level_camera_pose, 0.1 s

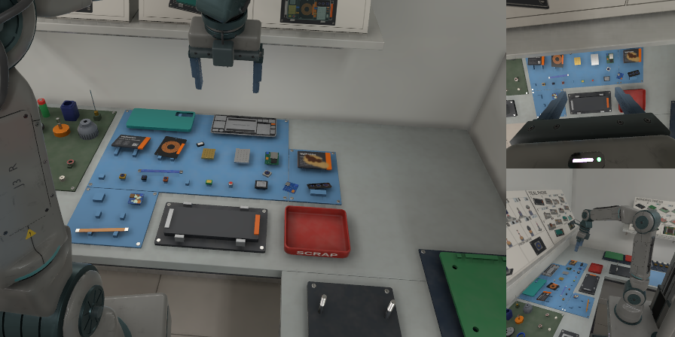R -34 402 666, 1 97 22, 100 0 -6, 91. Base. Camera 666, 2 67 74, 100 -3 0
R491600416501597522600500494091 B500500500

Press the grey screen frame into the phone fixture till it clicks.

R492601416
